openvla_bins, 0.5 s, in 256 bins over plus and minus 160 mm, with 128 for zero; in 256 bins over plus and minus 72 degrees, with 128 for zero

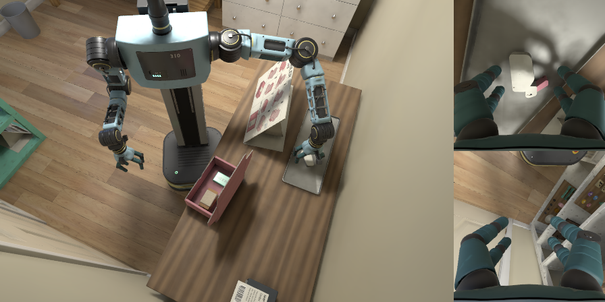R -437 67 1242, 14 56 82, 99 -15 -6, 61, tips 18 -38 131, 19 39 131, -19 38 131, -19 -39 131. L 363 26 1206, -1 46 89, -99 8 -6, 82, tips 19 49 131, 19 -49 131, -19 -49 131, -19 49 131. Base. Camera 1113, 0 -46 -89

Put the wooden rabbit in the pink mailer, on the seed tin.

128 128 128 128 128 128 138 128 128 128 128 128 128 128 128 128 128 128 128 128 131 133 128 128 127 145 128 119 128 128 134 128 128 134 128 128 121 128 128 128 128
